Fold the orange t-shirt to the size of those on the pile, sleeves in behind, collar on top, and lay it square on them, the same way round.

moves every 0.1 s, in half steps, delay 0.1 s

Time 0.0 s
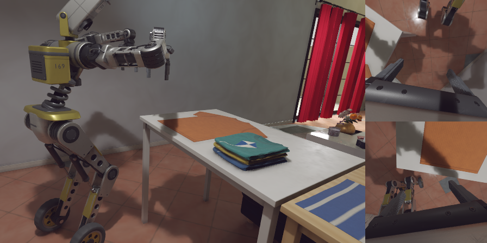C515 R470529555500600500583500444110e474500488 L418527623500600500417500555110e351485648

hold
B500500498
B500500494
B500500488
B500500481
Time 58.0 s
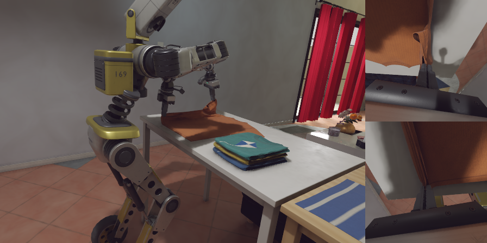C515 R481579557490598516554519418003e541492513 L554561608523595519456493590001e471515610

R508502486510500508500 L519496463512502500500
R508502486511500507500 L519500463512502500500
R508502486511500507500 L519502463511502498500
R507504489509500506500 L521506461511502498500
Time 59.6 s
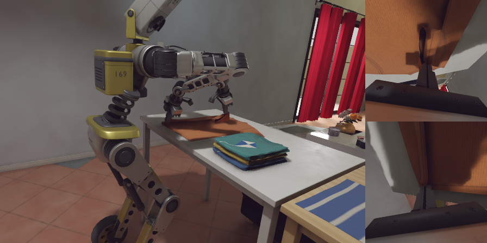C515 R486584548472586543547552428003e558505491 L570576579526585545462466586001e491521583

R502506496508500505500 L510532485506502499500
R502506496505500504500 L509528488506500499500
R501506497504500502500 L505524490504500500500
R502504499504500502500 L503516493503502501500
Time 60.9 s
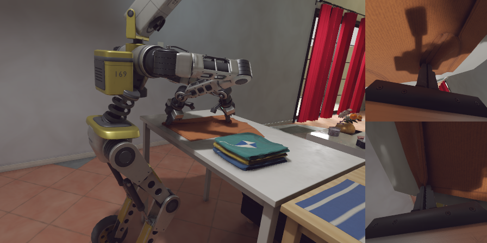C515 R487586546468582548545558432003e560510485 L573585574527582550463461584001e493524574

hold
R500500500500500500519 L502502499500500500520
R502496499 L502500499
R502494496 L501498497500500500505
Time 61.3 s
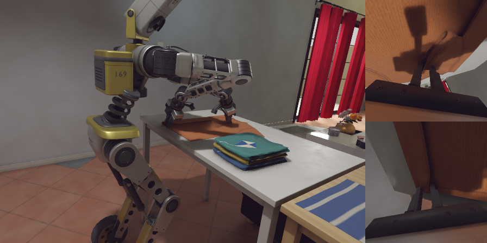C515 R487586546468582548545558432022e560510485 L574585573527582550463461584021e494524573

R504494495 L502498496
R505496492499500498500 L504498495
R509500488495500496500 L507498489497498495500
R513502483492500495500 L508498483493496492500
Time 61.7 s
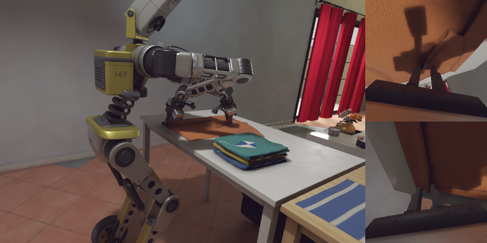C515 R488585544470583547546556431022e560508484 L574585572528582549462463585024e494524572

R515502482489500493500e498468508 L509500480490496492500e501502497
R515502479488500491500e496464512 L513500478489496490500e500506496
R514504477486500492500e496464512 L513498476488496488500
R516504476486500492500 L513498476490496487500
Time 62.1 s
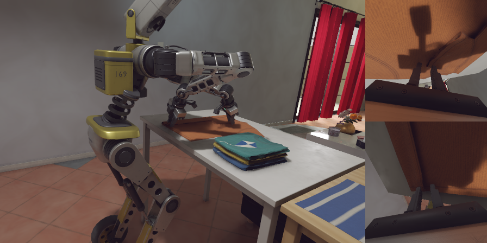C515 R492585540474588539548547426022e560501485 L577584567533584544457472586024e494525571

R516504476488500491500 L513498476490496487500
R519502474488500491500 L513498476489496490500
R525496468488500491500 L510490478488496496500
R531488462489500493500 L504482484488494503500
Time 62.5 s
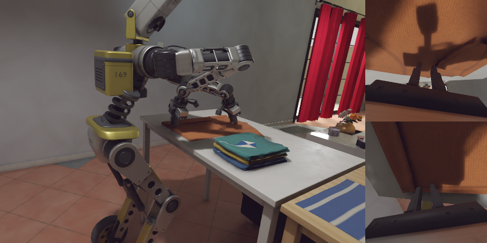C515 R496586534480593531551537422022e559495486 L579583562537585538452482586024e494525570

R535482458489500493500 L499476487487496506500
R541478456489500493500e510468447 L494474487487496506500
R549472454489500493500e513484424 L492470491487496506500
R554470451489500493500e514494407 L489468490488496507500
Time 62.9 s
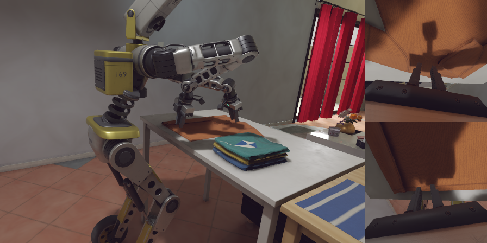C515 R505581524485596523553527420022e561488474 L579577559532590530450489586024e495522571

R559466450490500495500e509504392 L483466492488496507500
R563462450490500495500e500502388 L479464492487496506500
R568458450490500492500e491504389 L475462494487496506500
R569454449490500492500e480500398 L472462496488496507500
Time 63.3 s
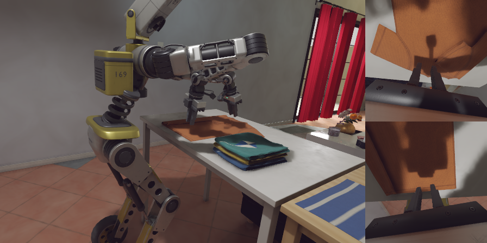C515 R519572513490598516554519418022e561489449 L574570557527594522448495585024e494519576

R570454450489500493500 L470464497490496506500
R569456456491498494500 L470464497490496506500
R562460460491498494500 L473468498491496505500
R552466466492500495500 L477474497493498504500
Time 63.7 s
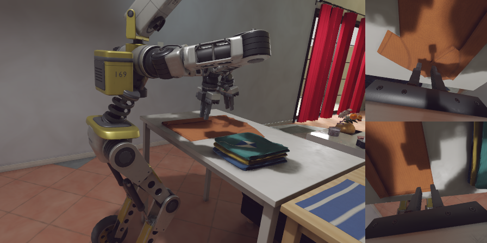C515 R533562503494599509555511417022e555488430 L568562557523596516446499584024e492517581

R531480481 L486486499
R511494495
R503500501
hold
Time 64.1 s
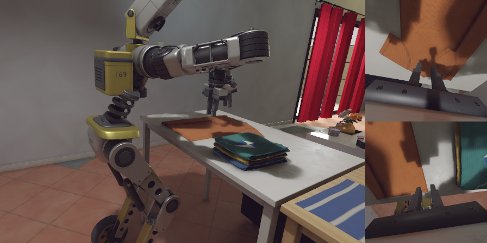C515 R537560500495600508555509417022e553489427 L566560557522597514446500584024e492517583

R503500501 L497500499
R521498499500502500500 L482498494498498501500
R538496498500506500500e497516488 L466496490
R550496498500508500500 L456496485498500504500
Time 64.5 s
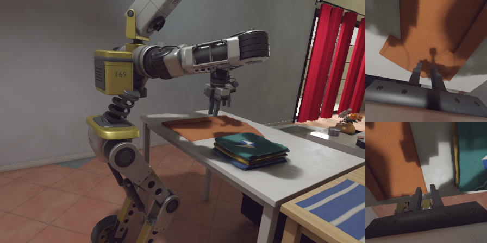C515 R542559500495600508553509416022e553490426 L562559555521597514445500583024e490517585

R557496501499508498500 L450498479
R560496503499508498500 L445498475498500504500e485520518
R564498506500510500500 L443498471498500504500e489516513
R569500510500510500500 L443500467496500505500e490498518
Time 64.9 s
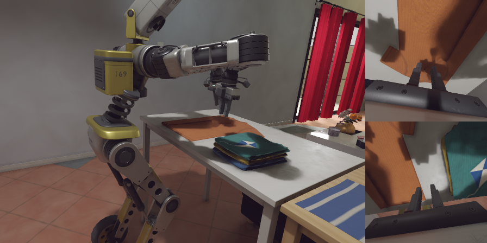C515 R555559501496600508547509412022e553491425 L551559550519597512445500584024e487520590

R569504514500510500503 L443504464497500507500e493486516
R569506517500512500500 L443506460497500507500e498486508
R570508519501512497500 L442508455e500486504
R568510524501512497500 L445510452496500505500e504478500
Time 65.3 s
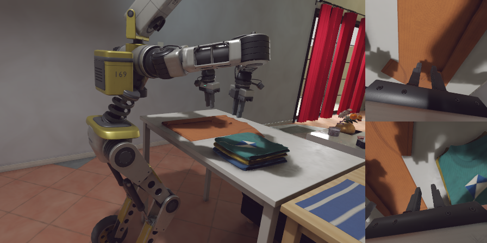C515 R570560504496600508540509409025e556491431 L538560541516598510445500584024e486517592

R568512527500514500500 L447514448497500507500e508488490
R564516529500514500500 L451516446497500507500e510504482
R561518531500512500500 L455518445496500505500
R556520531501512497500 L460520445496500505500
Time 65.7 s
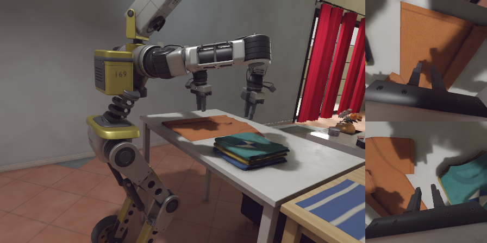C515 R584563510497600508531509405025e560491441 L527563529512599508445500584024e488517589

R552522532501514497503 L464524445497500507500
R547524532500514500500 L469524444495500508500
R543526532500512500500 L472526447
R538528531502512499500 L477528451496500505500
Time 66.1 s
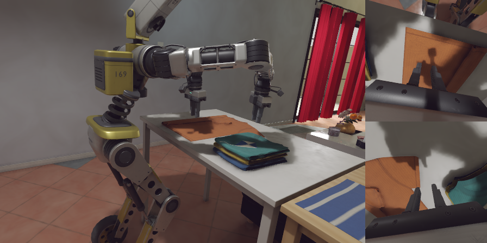C515 R595568517498600508521509403028e562494452 L520569518508600505445500583024e491521582

R532528530502512499500 L481528453496502505503
R527528526499512498500 L487526456496500505500
R522526524499512498500 L492526460496500505500
R518526522500510500500 L495526465498500504500
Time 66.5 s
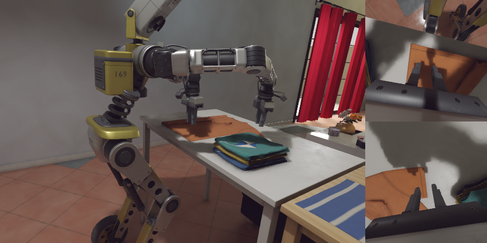C515 R601575523499600508512508401028e563499461 L517575508504600503445500584027e493525575

R513526518500510500500 L497526469498500504500
R509524515502508499500 L498524473498500504500
R507522512502508499500 L501522478498500504500
R503520510500508500500 L503520482
